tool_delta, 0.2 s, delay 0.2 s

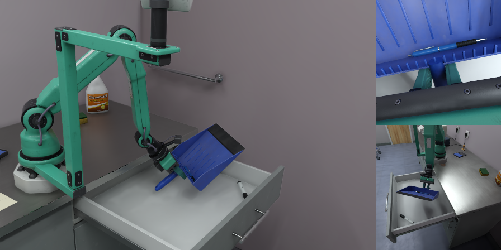R 16 667 1163, 64 73 24, 35 0 -94, 22. Camera 758, 2 38 93, 100 -5 0

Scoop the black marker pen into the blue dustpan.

R492515497498492493478
